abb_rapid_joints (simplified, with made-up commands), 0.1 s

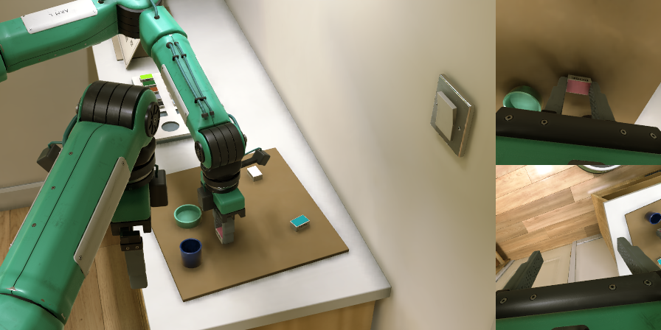R joints 116 56 -86 121 -64 104 -112, 438 -246 327, 0 0 -100, 0 100 0, 110. L joints 96 26 -111 98 92 -70 -92, 575 82 28, 0 0 -100, 29 -96 0, 33. Torso joints 533. Camera 505 -909 974, 9 78 -62, 99 -13 -1
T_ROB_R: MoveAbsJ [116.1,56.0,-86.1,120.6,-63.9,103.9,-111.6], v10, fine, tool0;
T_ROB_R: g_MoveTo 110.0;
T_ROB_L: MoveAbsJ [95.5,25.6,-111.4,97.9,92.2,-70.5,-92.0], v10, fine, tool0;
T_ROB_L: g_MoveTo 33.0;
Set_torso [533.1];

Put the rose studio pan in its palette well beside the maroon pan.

T_ROB_L: MoveAbsJ [96.1,25.7,-111.1,98.3,92.6,-71.0,-91.9], v30, fine, tool0;
T_ROB_L: g_MoveTo 25.0;
